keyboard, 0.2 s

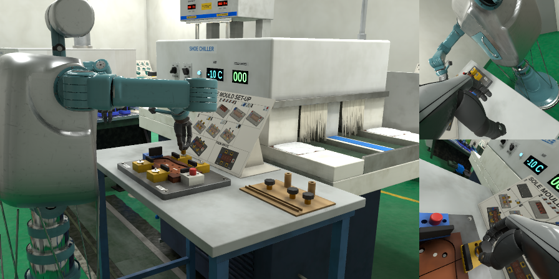R -96 354 1425, 0 100 -1, 32 1 95, 23, tips 14 28 124, 24 66 125, 7 67 125. L -432 289 1634, 0 100 0, -40 0 92, 64, tips 15 -7 124, 21 -87 126, 4 -86 125. Base. Camera 442, 0 23 97, 100 -1 0

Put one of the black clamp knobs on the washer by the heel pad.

R> e26 x14 thumb -1 -12 3 index 0 5 1 middle 1 5 1
